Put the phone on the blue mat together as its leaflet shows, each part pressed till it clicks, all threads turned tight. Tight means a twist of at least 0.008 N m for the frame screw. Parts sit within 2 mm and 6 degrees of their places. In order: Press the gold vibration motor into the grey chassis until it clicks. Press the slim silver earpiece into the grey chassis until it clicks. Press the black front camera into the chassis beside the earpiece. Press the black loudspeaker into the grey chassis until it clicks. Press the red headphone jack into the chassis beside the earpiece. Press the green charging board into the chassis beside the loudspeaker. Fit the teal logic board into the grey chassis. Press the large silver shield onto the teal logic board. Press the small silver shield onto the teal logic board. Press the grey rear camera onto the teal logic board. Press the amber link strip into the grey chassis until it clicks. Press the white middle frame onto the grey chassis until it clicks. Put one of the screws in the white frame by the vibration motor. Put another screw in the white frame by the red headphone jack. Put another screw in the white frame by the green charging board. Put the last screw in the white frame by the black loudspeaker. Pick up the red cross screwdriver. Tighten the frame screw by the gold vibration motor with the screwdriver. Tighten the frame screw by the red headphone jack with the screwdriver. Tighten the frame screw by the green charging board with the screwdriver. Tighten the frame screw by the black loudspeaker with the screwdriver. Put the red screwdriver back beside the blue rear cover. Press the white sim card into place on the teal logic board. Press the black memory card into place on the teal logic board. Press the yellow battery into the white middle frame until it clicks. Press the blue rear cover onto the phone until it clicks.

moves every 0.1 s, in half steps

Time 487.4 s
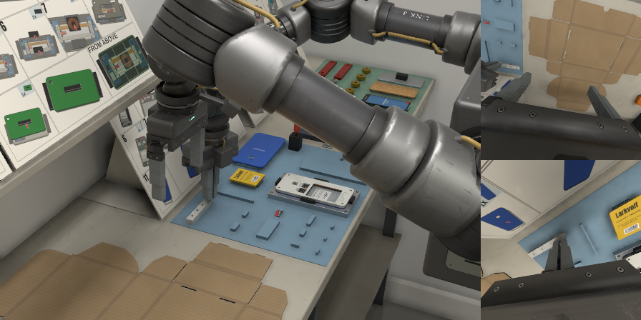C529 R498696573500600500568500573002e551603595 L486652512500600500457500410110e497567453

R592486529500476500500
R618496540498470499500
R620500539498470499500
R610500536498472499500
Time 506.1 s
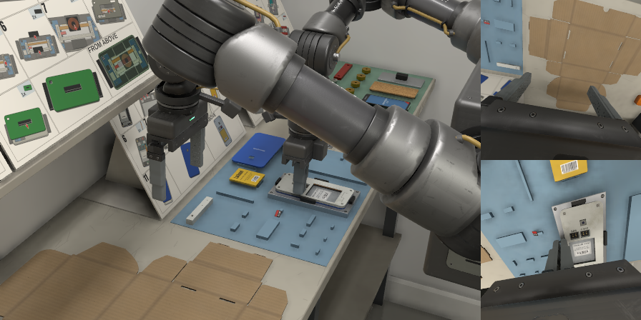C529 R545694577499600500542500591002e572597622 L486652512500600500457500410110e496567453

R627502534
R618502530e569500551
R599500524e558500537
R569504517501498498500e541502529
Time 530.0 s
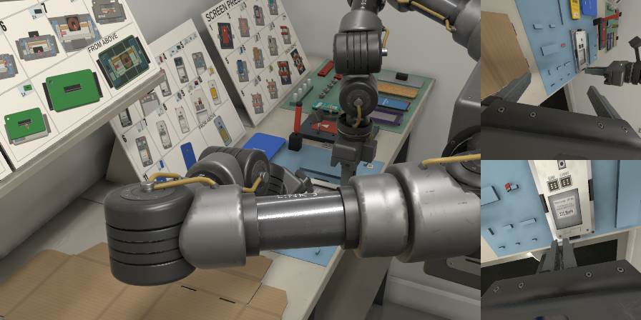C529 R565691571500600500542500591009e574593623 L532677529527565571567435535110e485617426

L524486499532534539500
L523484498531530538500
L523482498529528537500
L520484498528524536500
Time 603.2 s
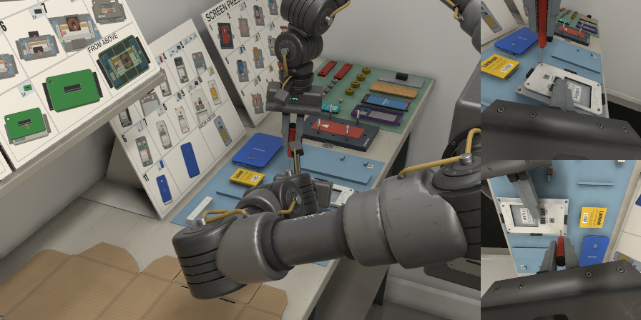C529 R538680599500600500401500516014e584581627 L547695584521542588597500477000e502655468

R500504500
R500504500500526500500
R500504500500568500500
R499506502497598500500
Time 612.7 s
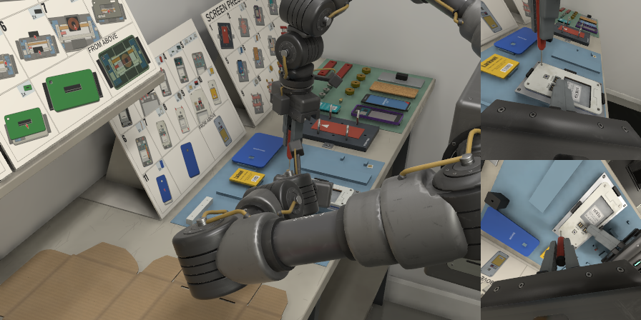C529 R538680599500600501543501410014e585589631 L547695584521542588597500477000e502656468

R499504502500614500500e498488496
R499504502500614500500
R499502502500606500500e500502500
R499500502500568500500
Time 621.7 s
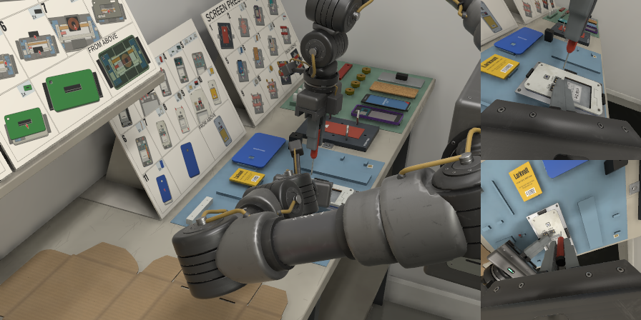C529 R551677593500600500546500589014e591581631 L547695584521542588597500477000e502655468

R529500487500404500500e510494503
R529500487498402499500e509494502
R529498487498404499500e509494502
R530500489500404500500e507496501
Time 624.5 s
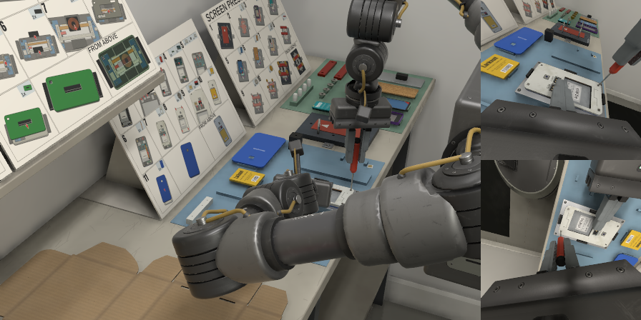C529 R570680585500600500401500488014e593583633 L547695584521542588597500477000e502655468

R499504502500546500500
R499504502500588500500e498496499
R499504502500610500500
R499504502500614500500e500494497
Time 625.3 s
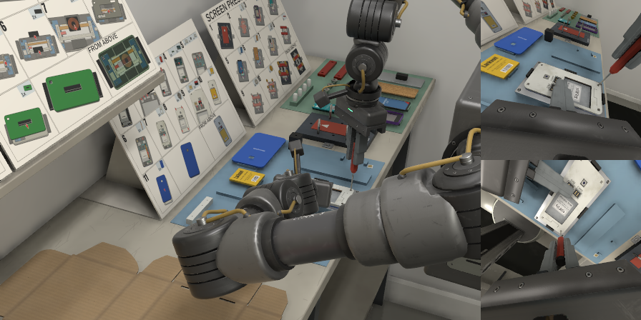C529 R570680585500600500464500593014e593581633 L547695584521542588597500477000e502655468

R500504500500616500500
R500504500500614500500e498492496
R499502502500614500500
R499502502498614499500
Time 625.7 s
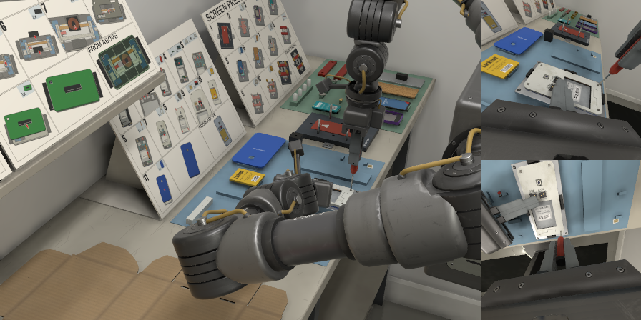C529 R570680585500600500544500590014e593580632 L547695584521542588597500477000e502656468

R499502502500614500500e497496497
R499502502500614500500
R499502502500614500500e495490491
R499502502500614500500
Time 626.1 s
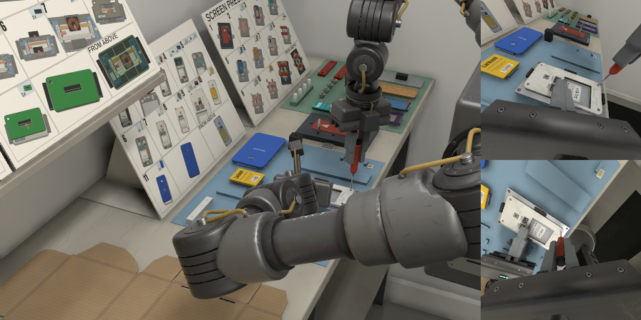C529 R570680585500600500596500529014e593578631 L547695584521542588597500477000e502655468

R499502502500614500500
R499502502500614500500e495494493
R499502502500614500500
R499502502500614500500e499512504
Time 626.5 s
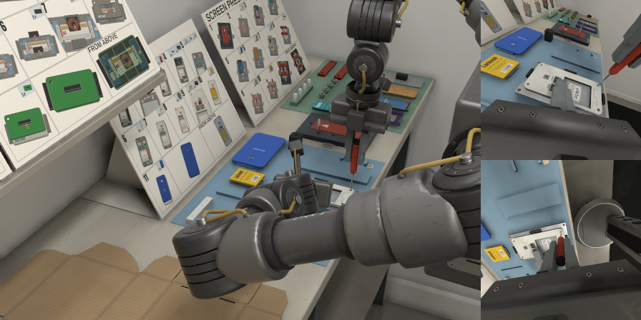C529 R570680585500600500587501451014e592577630 L547695584521542588597500477000e502655468

R499502502500614500500
R499502502498614499500
R499502502498614499500
R499502502500606500500e498494496
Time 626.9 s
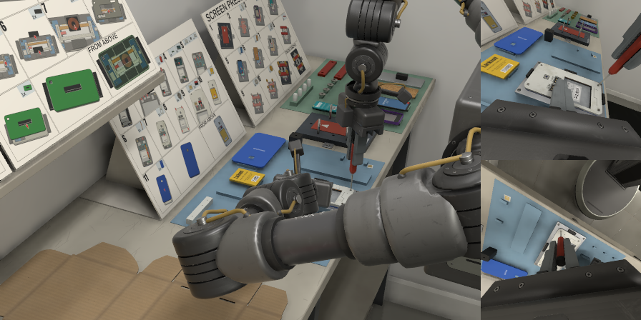C529 R570680585500600500524500403014e592578631 L547695584521542588597500477000e502655468

R500500500500568500500
R499496502500520500500
R499494502500462500500
R499496502500418500500
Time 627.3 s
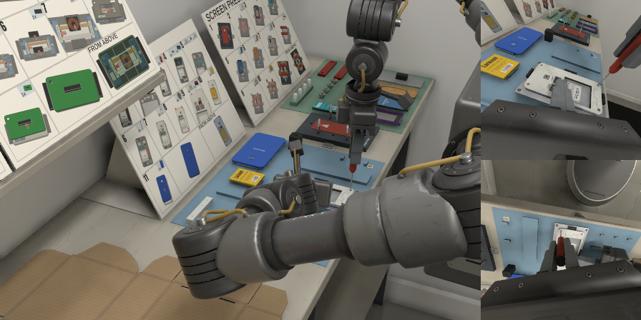C529 R569679585500600500505500400014e593577631 L547695584521542588597500477000e502655468

R500498500500396500500e502504501
R500500500500392500500
R499498502500390500500
R499498502500390500500e502502501
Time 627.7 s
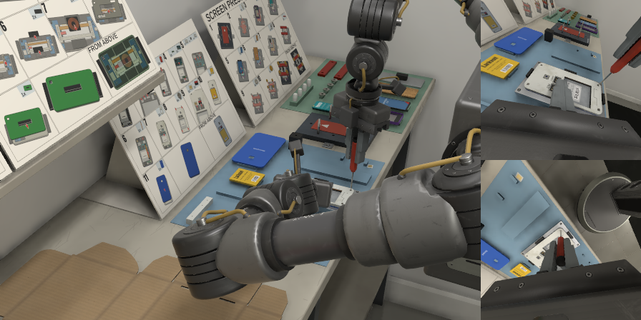C529 R570679585500600500573500431014e593579632 L547695584521542588597500477000e502656468

R499500502500390500500
R500500500500390500500
R500498500500392500500e502504504
R499498502500390500500
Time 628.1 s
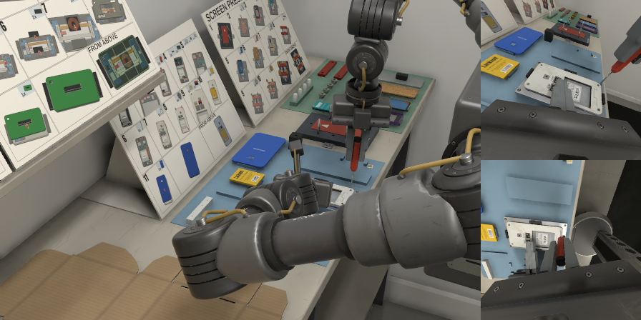C529 R570679585500600500600500502014e593579632 L547695584521542588597500477000e502655468

R499498502500390500500
R500500500499390502500e503504500
R500498500499390502500
R499498502500390500500
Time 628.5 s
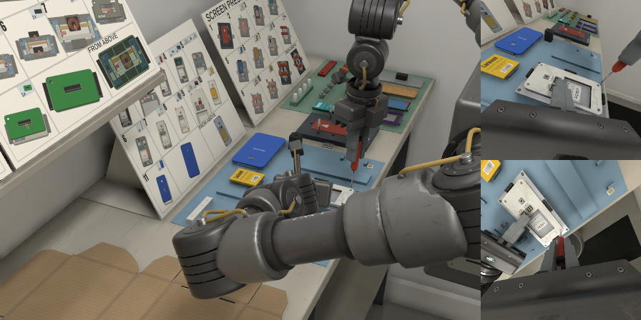C529 R570678585500600500569500573014e594580633 L547695584521542588597500477000e502655468

R499498502500390500500
R499500502500392500500e500502500
R500500500500390500500
R500498500500390500500
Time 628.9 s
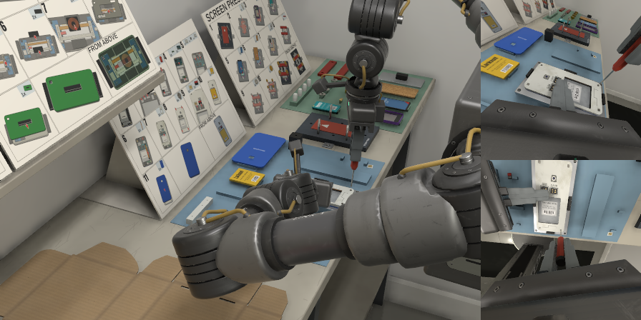C529 R570678585500600500497500600014e594581633 L547695584521542588597500477000e502655468

R500498500500390500500
R499498502500392500500e502494501
R499498502500390500500e500490497
R497498500500390500500
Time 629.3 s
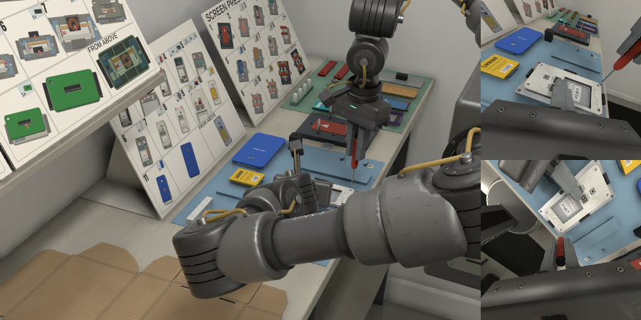C529 R570677585500600500428500569014e594581633 L547695584521542588597500477000e502655468

R499500502500390500500e502502501
R499500502498396499500
R499500502498434499500
R500500500500474500500
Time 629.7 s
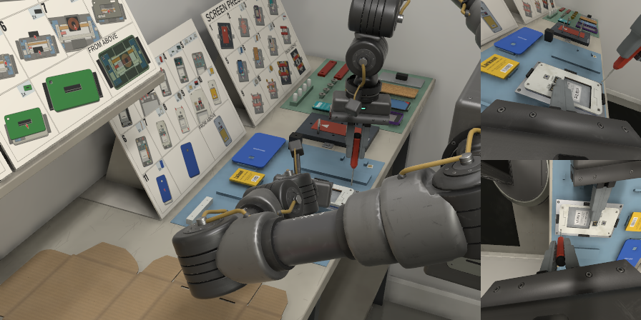C529 R569677585501600500400501509014e594582634 L547695584521542588597500477000e502655468

hold
hold
hold
hold
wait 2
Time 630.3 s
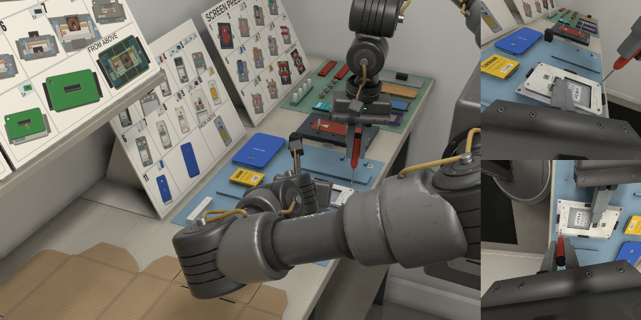C529 R570677585500600500400500507014e594582634 L547695584521542588597500477000e502655468

R499510502500498500500
R499518502
R499516502
R499510502
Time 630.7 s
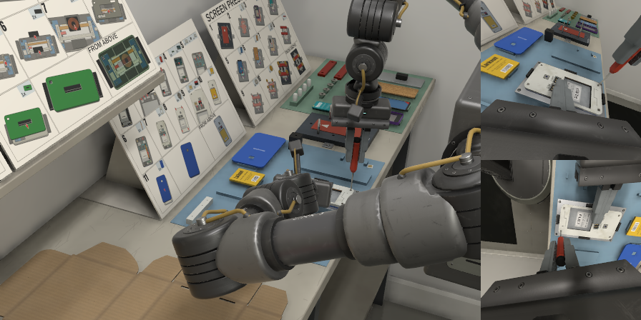C529 R570680585500600500400500506014e593584634 L547695584521542588597500477000e502655468

hold
R499504502500506500500
R499504502500542500500
R499506502500584500500e498494499
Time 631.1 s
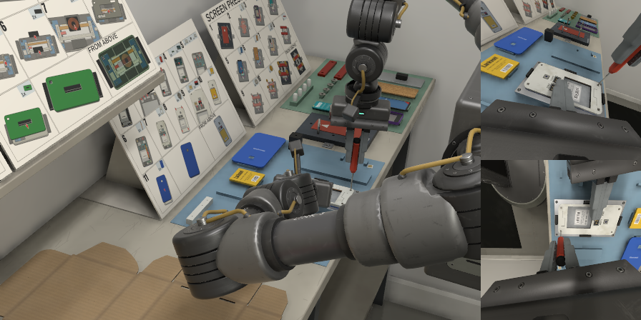C529 R570680585500600500403500525014e593584634 L547695584521542588597500477000e502655468

R499506502500608500500
R499506502500612500500
R499506502499612502500e501498498
R499506502499612502500
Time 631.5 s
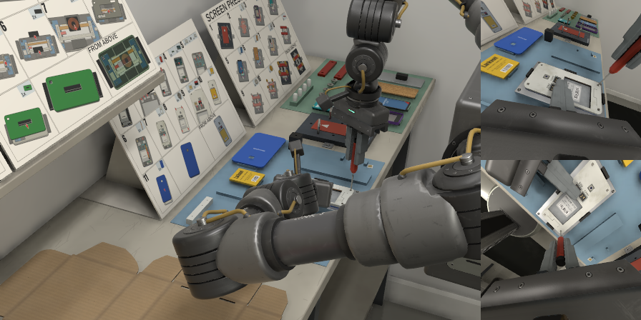C529 R570680585500600500449500586014e593583633 L547695584521542588597500477000e502655468

R499506502500612500500
R499506502500612500500e497496497
R499506502500610500500
R499506502500612500500
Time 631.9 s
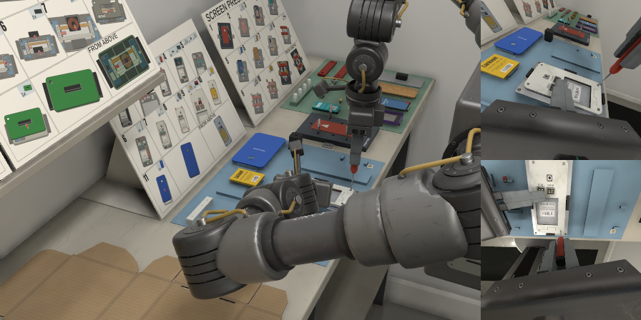C529 R570680585500600500525500597014e593581633 L547695584521542588597500477000e502655468

R499506502500612500500e497496497
R499506502500610500500
R499506502500610500500
R499506502500612500500e497496497
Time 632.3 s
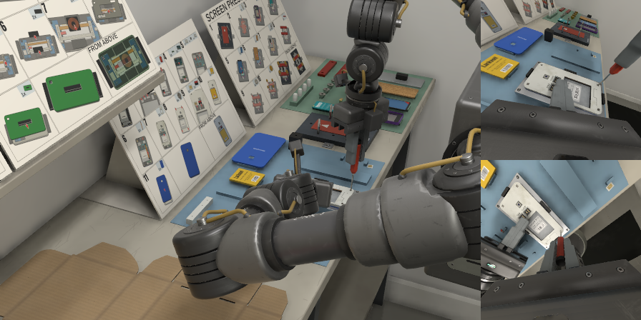C529 R570680585500600500586500551014e593580632 L547695584521542588597500477000e502655468

R499506502500612500500
R499506502500612500500
R499506502500612500500e497492497
R499506502500612500500
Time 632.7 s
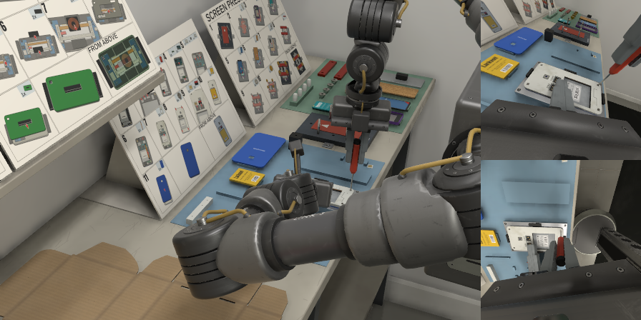C529 R570680585500600500597501475014e592579631 L547695584521542588597500477000e502655468

R499506502500612500500
R499506502498612499500
R499506502498610499500e498496499
R500506503500612500500
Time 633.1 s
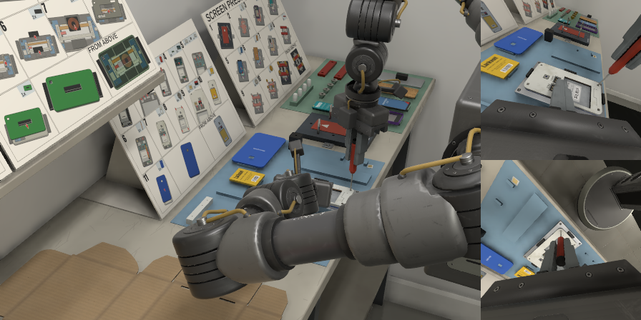C529 R569680585500600500551500414014e592577631 L547695584521542588597500477000e502655468

R499504502500612500500
R499504502500604500500e498494496
R499502502498568499500
R500498503500520500500
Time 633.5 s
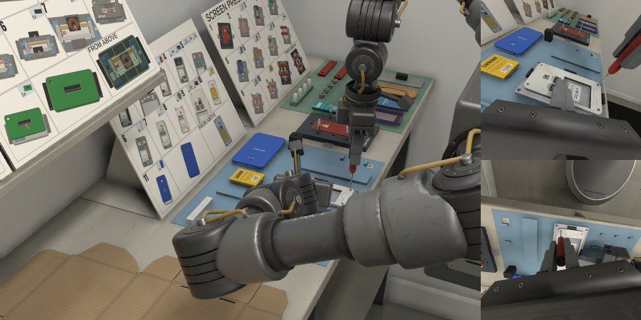C529 R569680585500600500495500400014e592576630 L547695584521542588597500477000e502656468

R499496502500462500500
R500498500500416500500
R500500500500394500500e502504504
R499498502500392500500
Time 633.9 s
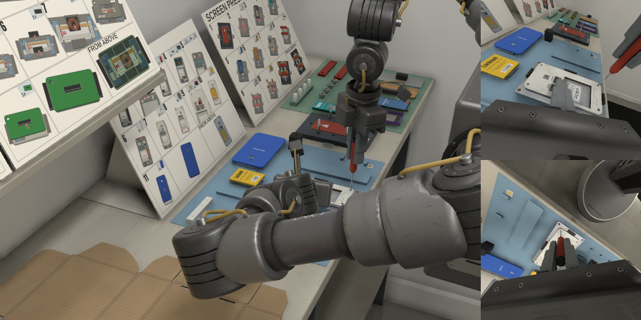C529 R570679585500600500550500414014e592577630 L547695584521542588597500477000e502656468

R499498502500392500500
R499498502500392500500e502504504
R499500502500390500500
R499498502500390500500
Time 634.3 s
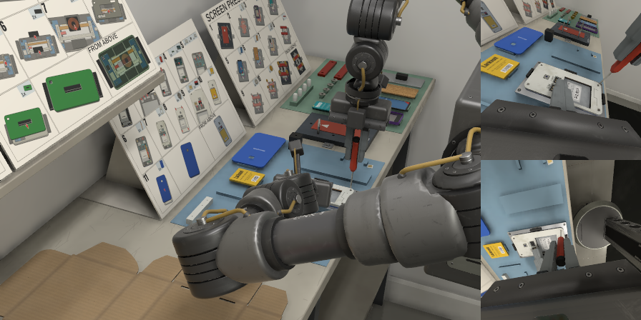C529 R569679585500600500597500474014e593578631 L547695584521542588597500477000e502655468

R500500500500390500500e503504505
R500498500500390500500
R500498500500390500500
R499498502500390500500e503504503
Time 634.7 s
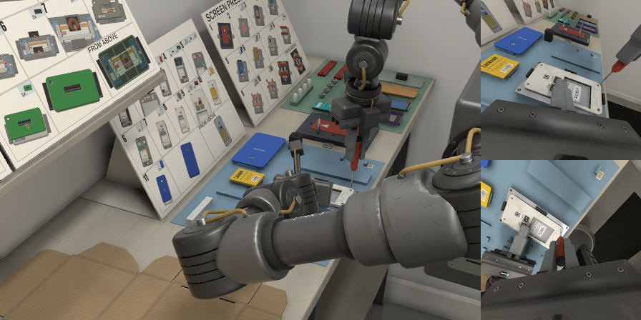C529 R570678585500600500587500550014e593579632 L547695584521542588597500477000e502655468

R499500502500390500500
R499500502500390500500
R500500500500390500500e500504503
R500498500499390502500
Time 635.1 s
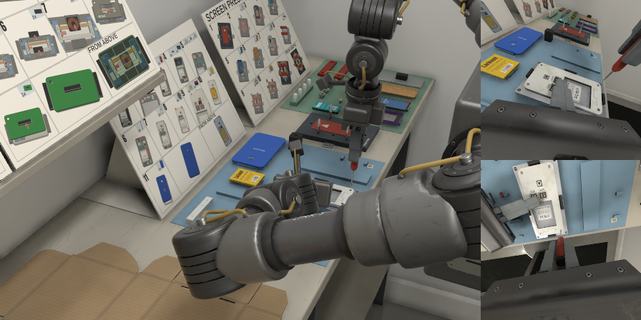C529 R569678585500600500526500597014e594580633 L547695584521542588597500477000e502655468

R499498502499390502500
R499498502500390500500e503502503
R499500502500390500500
R500498500500390500500
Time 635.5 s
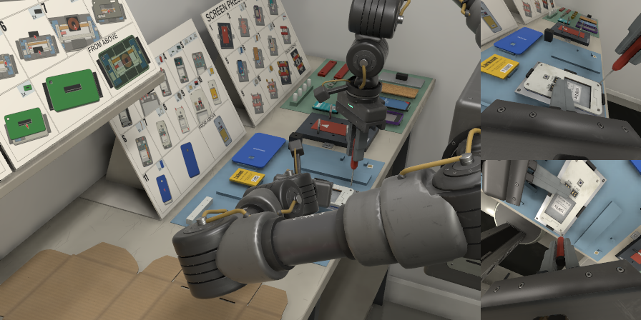C529 R569678585500600500450500587014e594581633 L547695584521542588597500477000e502655468

R500498500500390500500e500502500
R499498502500392500500
R499500502500390500500
R499500502500396500500e502506504
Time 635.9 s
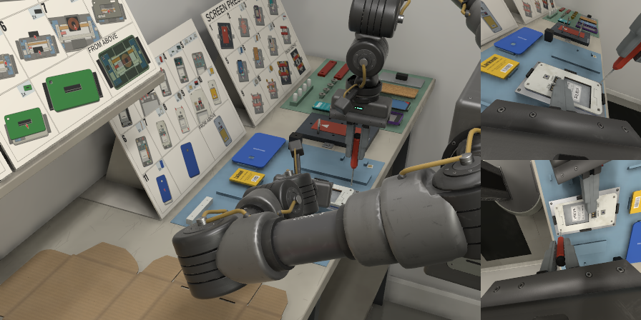C529 R570677585500600500404500526014e595582634 L547695584521542588597500477000e502655468

R499500502500432500500
hold
hold
R500500500500500500500
hold
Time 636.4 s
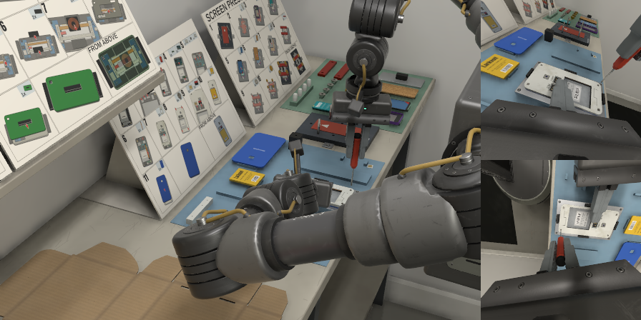C529 R570677585500600500400500507014e595582634 L547695584521542588597500477000e502655468

hold
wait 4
R499510502500494500500
R499516502500490500500
R499516502500492500500
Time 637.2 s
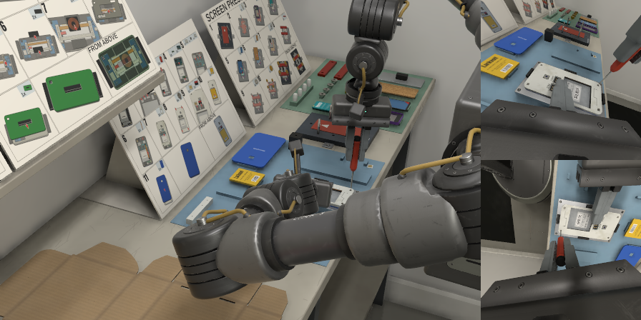C529 R570679585500600500400500502014e594584634 L547695584521542588597500477000e502655468

R499510502
hold
R500502500500506500500
R500504500500544500500
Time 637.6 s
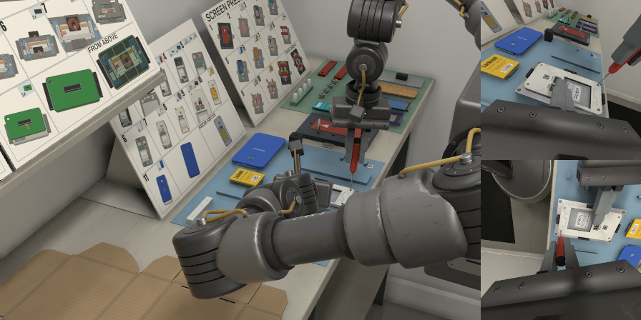C529 R570680585500600500400500506014e593585634 L547695584521542588597500477000e502655468

R498506499498584499500e497496497
R497506500498606499500
R498506499500612500500
R500506500499612502500e501498498
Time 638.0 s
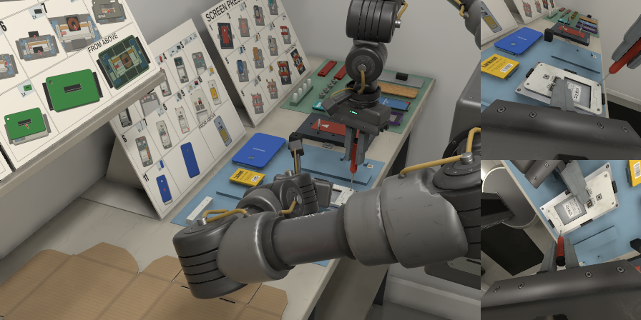C529 R570680585500600501430500572014e593583633 L547695584521542588597500477000e502655468

R499506502499612502500
R499506502497614500500
R499506502498614499500
R497504500500612500500e498494499
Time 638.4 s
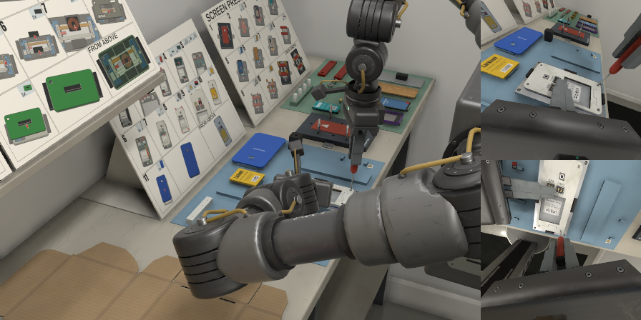C529 R570680585500600500503500600014e593583633 L547695584521542588597500477000e502655468

R497504500500612500500
R499504502500612500500e498494496
R499504502500612500500
R499504502500612500500
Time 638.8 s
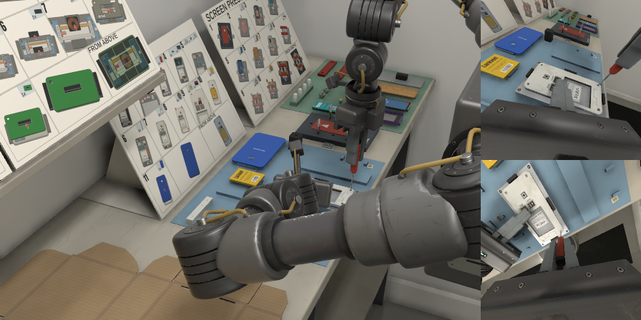C529 R570680585500600500573500568014e593581633 L547695584521542588597500477000e502655468

R499504502500612500500e497494495
R499504502500612500500
R499502502500612500500
R499502502500610500500e497494495
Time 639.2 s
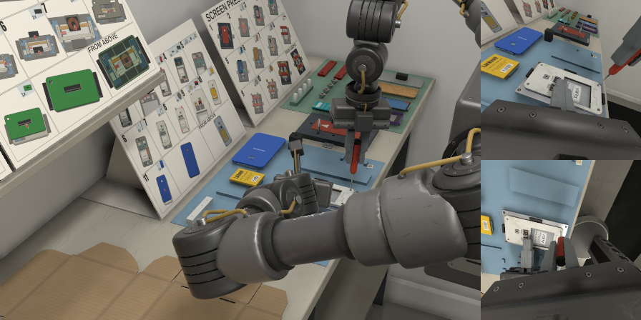C529 R570680585500600500600500495014e593580632 L547695584521542588597500477000e502655468

R499502502500612500500
R499502502500612500500
R499502502500612500500e497492495
R499502502500610500500
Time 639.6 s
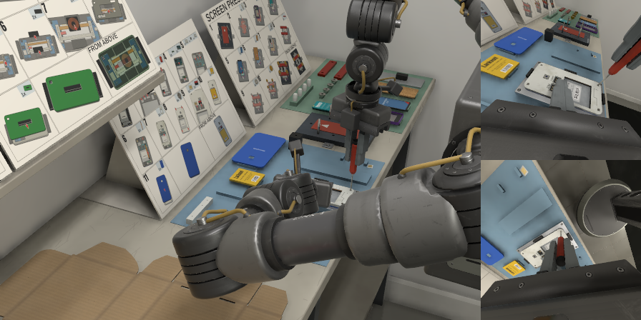C529 R570680585500600500567500425014e592578631 L547695584521542588597500477000e502655468

R499502502500612500500
R499502502500612500500e497494495
R499502502500602500500
R499500502500566500500
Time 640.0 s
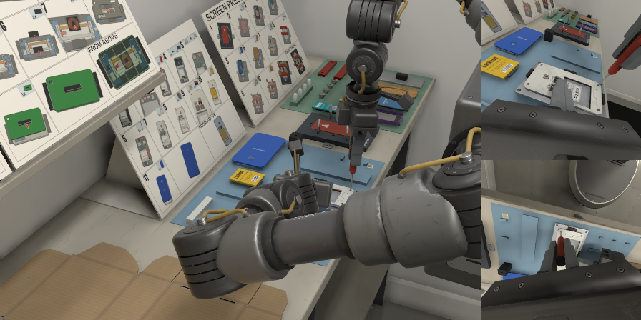C529 R570680585500600500498500400014e592577630 L547695584521542588597500477000e502655468

R499496502500520500500
R499494502500462500500
R499496502500416500500e503498500
R500500500500394500500
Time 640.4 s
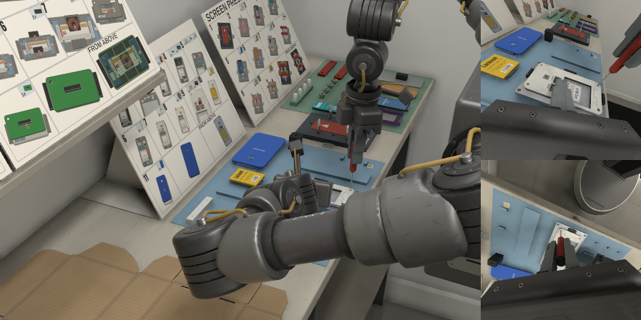C529 R569679585500600500532500405014e592576631 L547695584521542588597500477000e502655468

R499498502500390500500
R499498502500390500500e503504503
R499498502500392500500
R500500500500392500500
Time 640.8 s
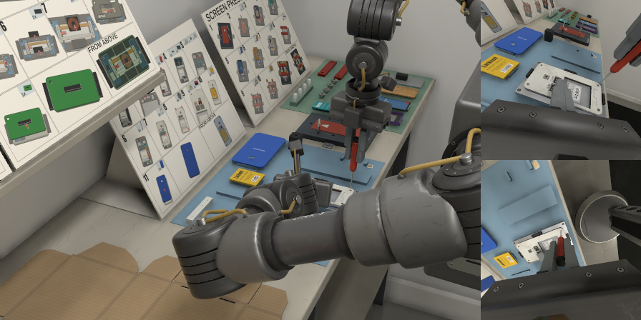C529 R569679585500600500589500455014e593577631 L547695584521542588597500477000e502655468

R500500500500390500500e500506503
R499498502500390500500
R499498502500390500500
R499500502500390500500e502506504
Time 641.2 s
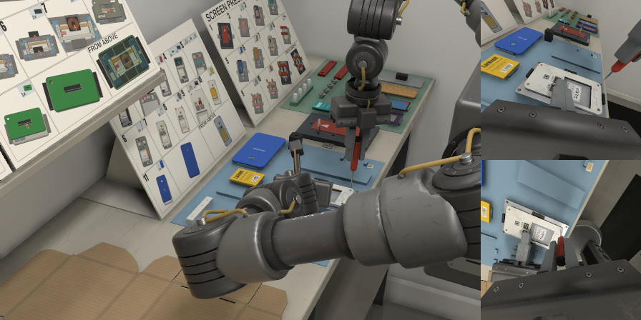C529 R569679585500600500595500531014e593579632 L547695584521542588597500477000e502655468

R500500500500390500500
R499498502500390500500
R500498500499390502500e504502501
R499498502499390502500
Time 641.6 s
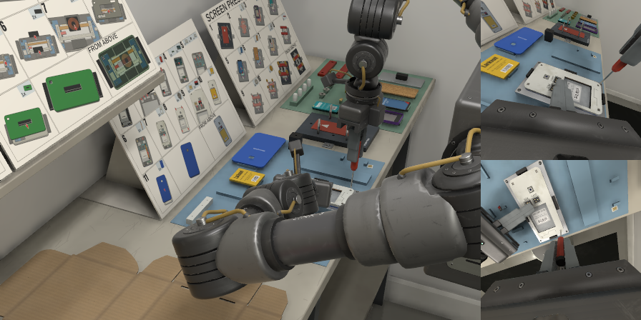C529 R570678585500600500544500590014e594580633 L547695584521542588597500477000e502655468

R499498502500390500500
R500498500500392500500
R500500500500390500500e500502500
R499500502500392500500
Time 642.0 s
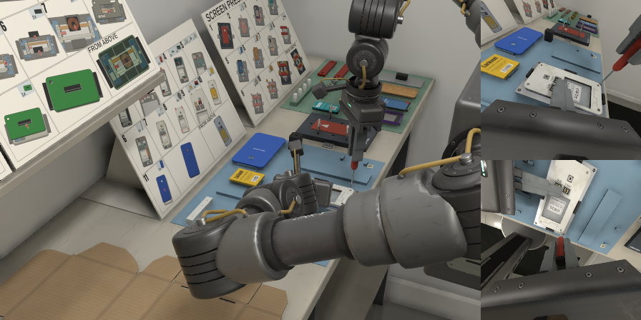C529 R570678585500600500468500595014e594581633 L547695584521542588597500477000e502655468

R499498502500390500500
R499498502500392500500e502504504
R500500500500390500500
R500500500500390500500
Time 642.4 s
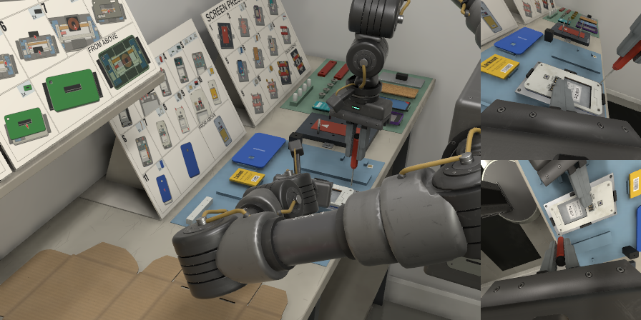C529 R570678585500600500411500545014e594582633 L547695584521542588597500477000e502655468

R500498500500396500500e502502501
R499500502500434500500
R499500502498474499500
hold
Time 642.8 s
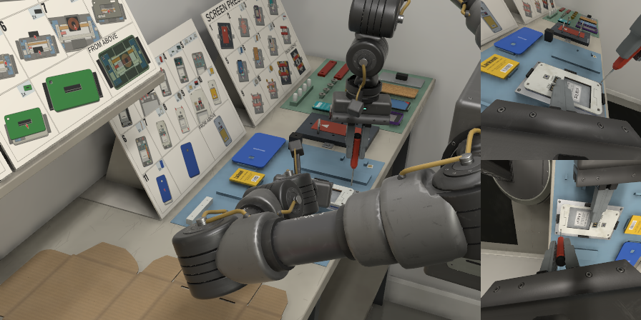C529 R569677585500600500400500507014e595582634 L547695584521542588597500477000e502656468

R499500502500500500500
hold
hold
hold
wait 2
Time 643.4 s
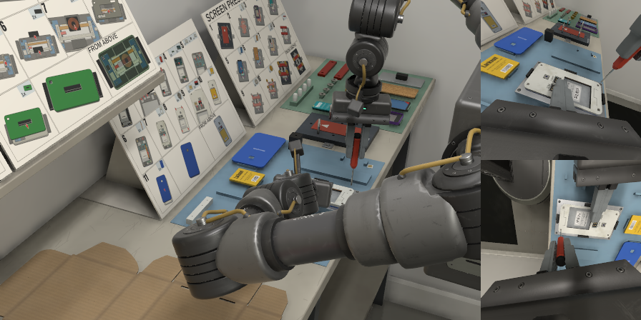C529 R569677585500600500400500507014e595582634 L547695584521542588597500477000e502656468

R500510500500494500500
R498516499500488500500
R497516500500490500500
R499510502
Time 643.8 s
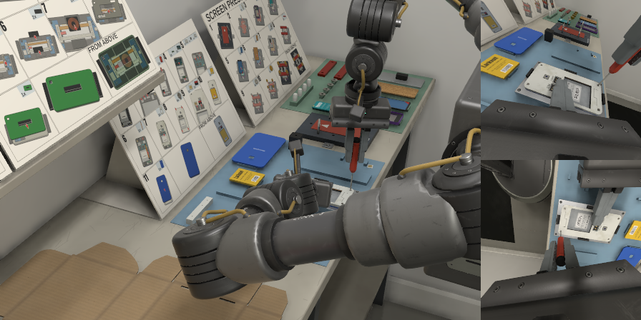C529 R569680585500600500400500501014e593584634 L547695584521542588597500477000e502656468

hold
R500502500500508500500
R499504502500544500500
R499504502500584500500e498496499
